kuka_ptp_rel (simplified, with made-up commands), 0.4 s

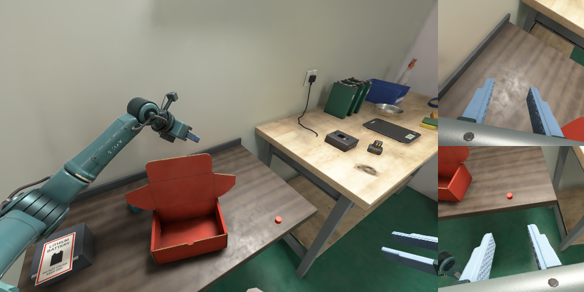R joints -17 37 34 132 -100 84 -33, 360 -309 230, 53 53 -66, 71 -70 1, 45. L joints 51 36 -35 88 -124 70 1, 637 207 261, 60 -35 -72, -48 -88 3, 45. Torso joints 472. Base. Head 10 36. Camera 116 15 616, 80 14 -59, 17 -99 0

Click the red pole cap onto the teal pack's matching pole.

R: PTP_REL {A1 -0.07, A2 -0.08, A3 -0.05, A4 -0.05, A5 -0.08, A6 -0.07, A7 -0.13}
L: PTP_REL {A1 4.65, A2 -9.35, A3 -4.06, A4 2.48, A5 -5.38, A6 6.14, A7 7.78}
